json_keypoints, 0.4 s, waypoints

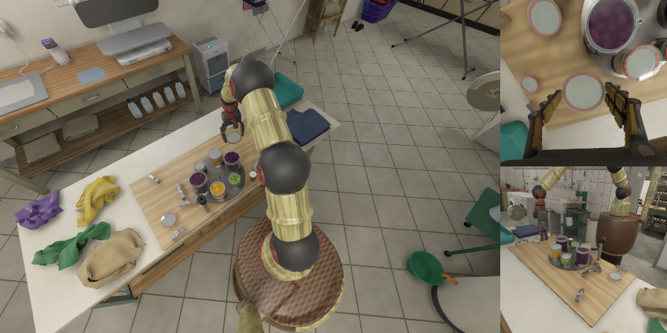R 676 -210 142, 1 0 -100, 26 97 0, 90. Camera 36 148 1003, 42 -31 -85, -59 -80 0
{"arm": {"points": [674.8, -209.8, 262.2, 661.3, -263.5, 142.2, 689.7, -156.7, 142.1]}}

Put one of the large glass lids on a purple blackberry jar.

{"arm": {"points": [612.2, -158.6, 290.8, 598.8, -206.8, 170.7, 624.5, -109.8, 170.8]}}
